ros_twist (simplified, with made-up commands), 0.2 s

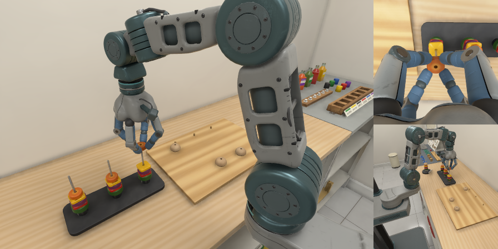R 577 146 161, 0 0 -100, 72 69 0, 25, tips 0 -22 156, 22 0 156, 0 22 156, -22 0 156. Base. Camera 115 343 516, 67 -53 -52, -62 -78 -1

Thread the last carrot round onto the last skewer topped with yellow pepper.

twist: {linear: {x: 0.000, y: 0.000, z: -0.096}, angular: {x: 0.00, y: 0.00, z: 0.00}}
gripper: {position: 0.010}
thumb: {thumb_x: 0.000, thumb_y: 0.000, thumb_z: 0.000}
index: {index_x: 0.000, index_y: 0.000, index_z: 0.000}
middle: {middle_x: 0.000, middle_y: 0.000, middle_z: 0.000}
ring: {ring_x: 0.000, ring_y: 0.000, ring_z: 0.000}
cmd_vel: {linear: {x: 0.000, y: 0.000}, angular: {z: 0.00}}
